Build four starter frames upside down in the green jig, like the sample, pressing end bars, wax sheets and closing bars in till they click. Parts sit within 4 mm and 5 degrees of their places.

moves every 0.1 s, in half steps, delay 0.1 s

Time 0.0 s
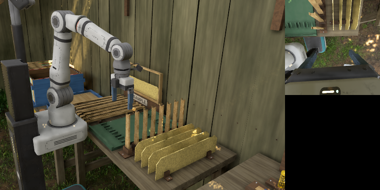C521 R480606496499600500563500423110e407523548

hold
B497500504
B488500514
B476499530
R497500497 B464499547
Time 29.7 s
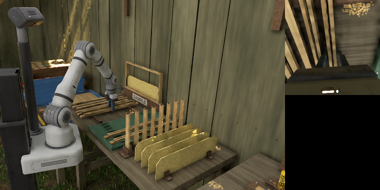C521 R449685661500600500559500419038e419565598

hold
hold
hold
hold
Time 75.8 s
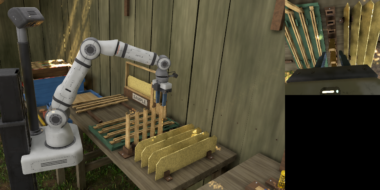C521 R530634557500600500559500419043e440554547

R507580507
R504578504
R500564500
R500546500
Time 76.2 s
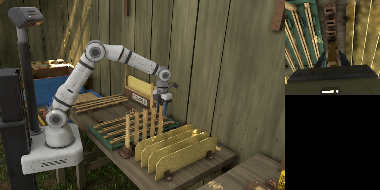C521 R531648558500600500559500419043e445557547

R500524500
hold
hold
R500498500500500500460
R500500500500500500460
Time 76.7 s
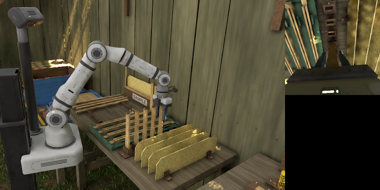C521 R531651558500600500559500419043e446558548

R500500500500500500460
R500500498500500500466
hold
hold
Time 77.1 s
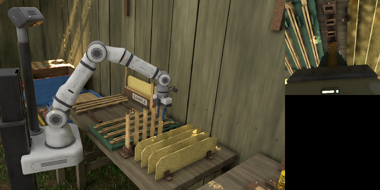C521 R531651558500600500559500419027e446558548

hold
hold
R500478500
R500454502
R501430506
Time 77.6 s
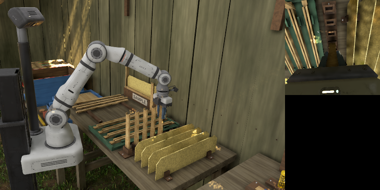C521 R531647558500600500559500419027e444557547

R504426516
R516442538
R527466561
R536490585
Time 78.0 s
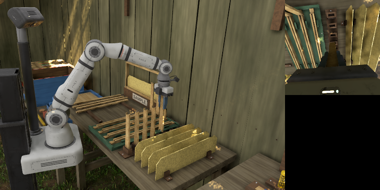C521 R534635565500600499559500419027e445557550

R541498598
R544500604
R544502606
R544502604
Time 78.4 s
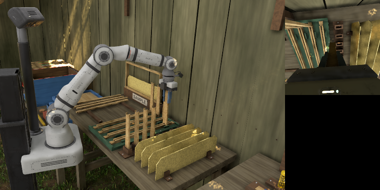C521 R543635587500600499559499419027e454566559

R544502604
R543508598
R542516586
R535524560
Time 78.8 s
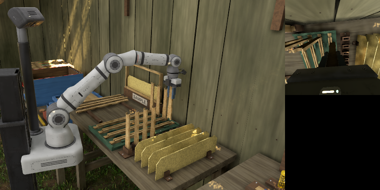C521 R551637604500600499559499419027e465580570

R526528535
R513520513
R504508504
hold
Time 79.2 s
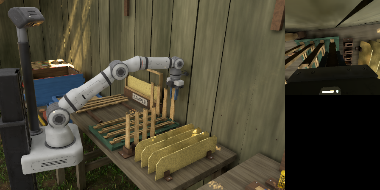C521 R555641609500600499559499419027e469587573

hold
hold
R500506500
R500518500
R498524500
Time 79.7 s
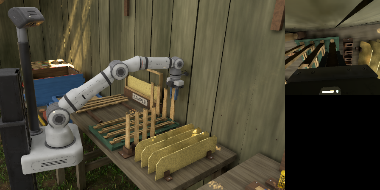C521 R555641609500600499559499419027e469587573

R494518499
R491510495
R491504495
R495506494
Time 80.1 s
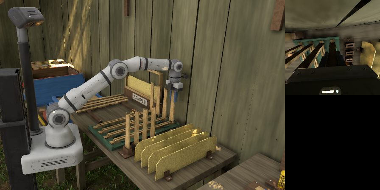C521 R554645608500600499559499419027e468585573

R498510498
R500514500
R502516502
R502516502
